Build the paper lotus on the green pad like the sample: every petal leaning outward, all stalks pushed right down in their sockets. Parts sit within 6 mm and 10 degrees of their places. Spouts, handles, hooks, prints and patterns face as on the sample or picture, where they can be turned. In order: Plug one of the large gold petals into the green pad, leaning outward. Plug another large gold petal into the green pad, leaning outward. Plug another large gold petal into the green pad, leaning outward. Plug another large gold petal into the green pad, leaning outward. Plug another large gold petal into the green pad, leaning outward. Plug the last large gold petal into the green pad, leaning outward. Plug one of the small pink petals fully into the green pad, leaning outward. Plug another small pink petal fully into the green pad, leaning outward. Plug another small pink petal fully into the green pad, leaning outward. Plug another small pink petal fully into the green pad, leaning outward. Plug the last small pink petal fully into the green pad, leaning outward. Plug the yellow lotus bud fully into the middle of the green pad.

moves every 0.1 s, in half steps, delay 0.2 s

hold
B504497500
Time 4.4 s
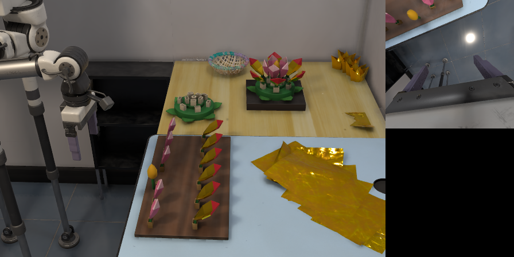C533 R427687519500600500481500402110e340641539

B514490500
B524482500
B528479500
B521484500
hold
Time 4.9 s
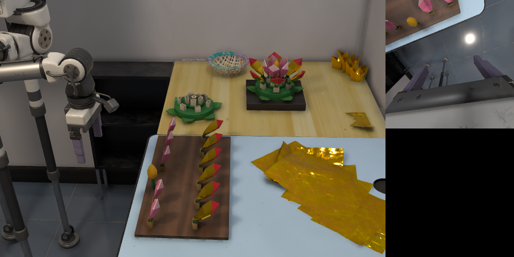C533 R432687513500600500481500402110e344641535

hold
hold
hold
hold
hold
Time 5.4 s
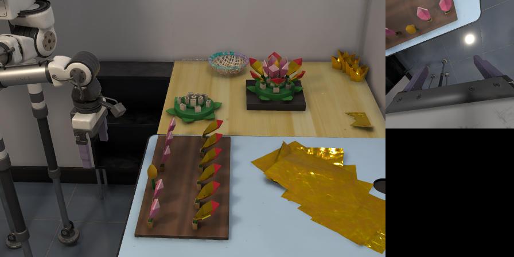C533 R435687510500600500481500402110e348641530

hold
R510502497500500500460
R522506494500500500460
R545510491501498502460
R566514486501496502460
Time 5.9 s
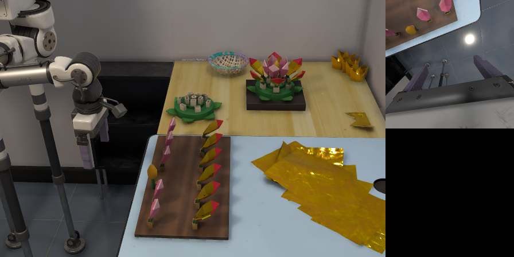C533 R436687509500600500481500402110e349641530

R589518480499496503473e590500481
R607522474499496503500e610500484
R620524472498494501500e627502488
R624526472498494501500e633512496
R624528472498494501500e636514506
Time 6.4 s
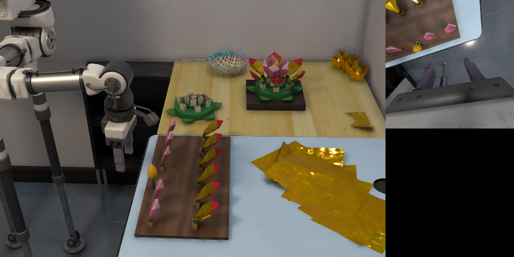C533 R456691504498600501484500401066e367642526

R624532472499494503500e642514519
R620538472499494503500e639514532
R612544474e640518541
R593546478498496501500
R571548483
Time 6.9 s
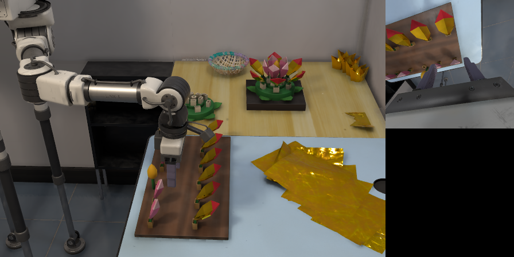C533 R489701497495600501489501401066e409646531

R543544487
R523538492499498498500
R510526494
R505516497
hold
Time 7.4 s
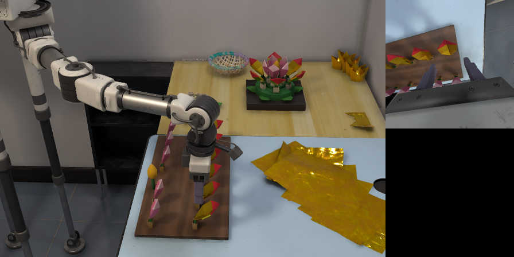C533 R500710495495600501491501400066e424651538

R500504500
hold
hold
R498506501
R499516503499502498500
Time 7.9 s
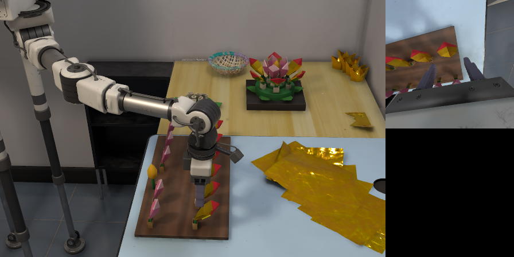C533 R500712494495600501491500400066e424652538

R497534504
R499548503
R498556501
R501556502499500498497
R500544500499500498496e500516500
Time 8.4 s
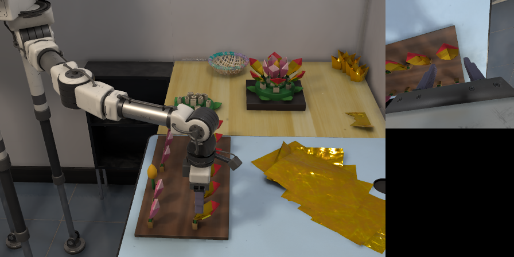C533 R500719495496600500490500400066e423655538

R500532500
R500518500
R500514500500500500497
hold
R500502500500500500497
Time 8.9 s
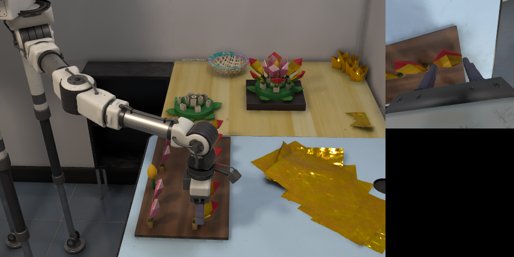C533 R500728495497600500490500400059e423659538

hold
R500500500500500500497
hold
R500500500500500500497
hold
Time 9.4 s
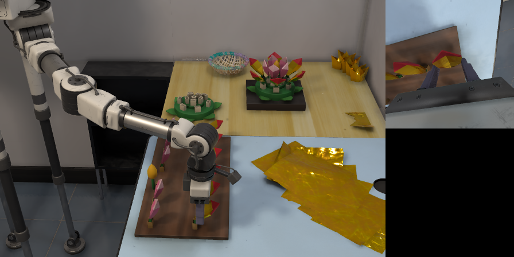C533 R500728495497600500490500400053e423660538

hold
R500500500500500500497
hold
hold
R499490498500500500497
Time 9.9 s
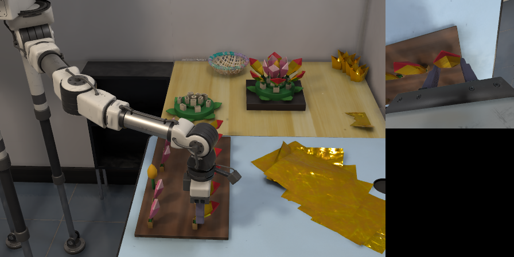C533 R500728495497600500490500400047e423660538

R500476500
R500448500
R499430507500498500497
R499422539500488500500
R498430579500476500500e455462473
R498450611500466500497e450470473
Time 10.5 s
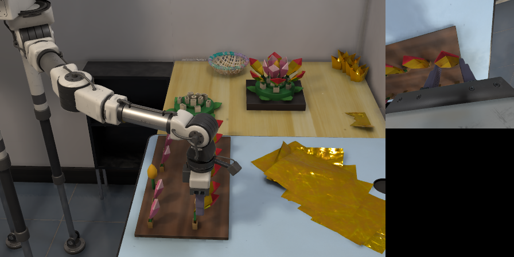C533 R500719495497600500491500400043e422656537

R496470628502462499500
R497490637503458501500
R498496639503458501500
R499500641503458501500
R498502639502458499500
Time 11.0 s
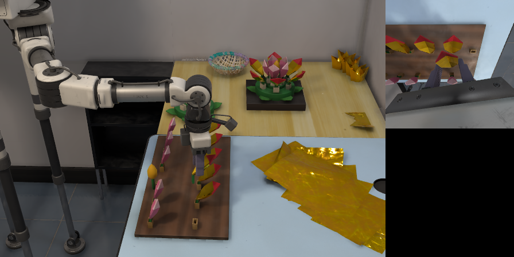C533 R499708521497600499518499402040e411651531

R498502639502458499500
R498502639502458499500
R498502639501458502500
R498502639501458502500
R498500639502458499500
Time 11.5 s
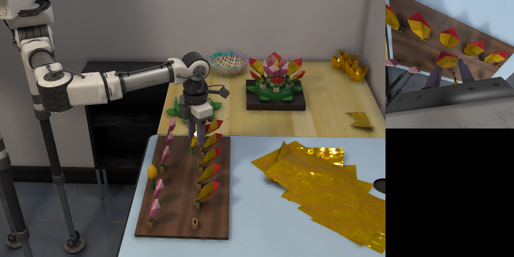C533 R498708555499600498552499414040e412654532

R497500637502458499500
R497500637502458499500
R497500637503460501500
R497500637503460501500
R497500637500458500500
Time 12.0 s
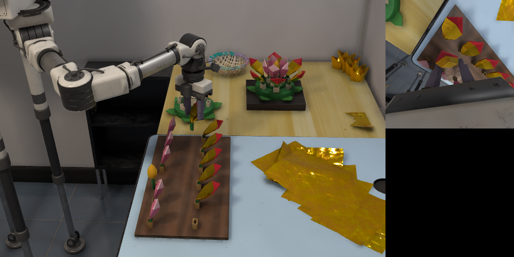C533 R497708590499600498579499439040e424657539

R497502637500458500500
R497502637502458499500
R499500636503460501500
R497500637502460499500
R497502637502460499500e567430586
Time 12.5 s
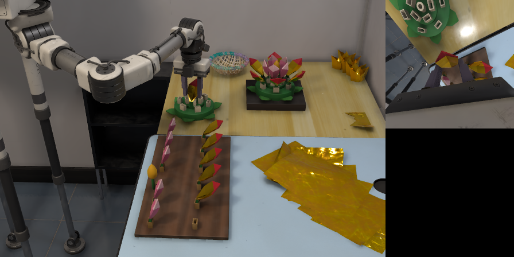C533 R496708624500600499595500470040e442659553

R496504635502458499500e562430589
R497504626500462500500e555462593
R495512618503464501500e545508592
R499516592502472499500e532506574
R500518569502478499500
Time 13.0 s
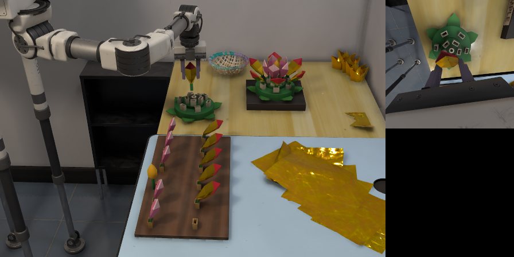C533 R495709657500600499600500505040e458651576

R499518539500488500500
R500518521500494500500
R501514506
R501510502
hold
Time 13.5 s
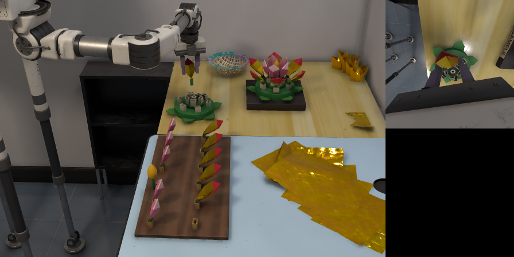C533 R495713673500600499598500521040e463653589

hold
hold
R495506498503500501500
R491512496505500502500
R491522496
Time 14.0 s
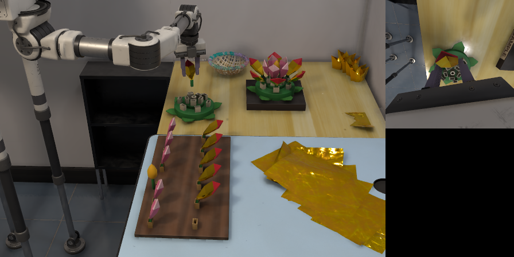C533 R495715673500600500598500521040e463654589

R494528497503500501500
R497530499
R500526500
R500520500
R500514500
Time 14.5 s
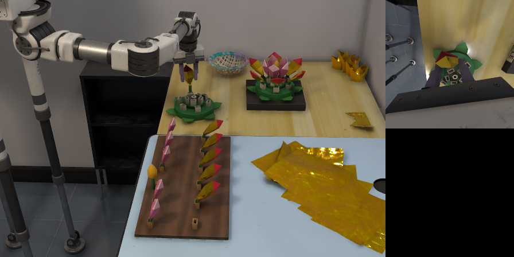C533 R493720672499600502598500521040e462657587

hold
hold
hold
R500504500
R500506500e500496500
hold
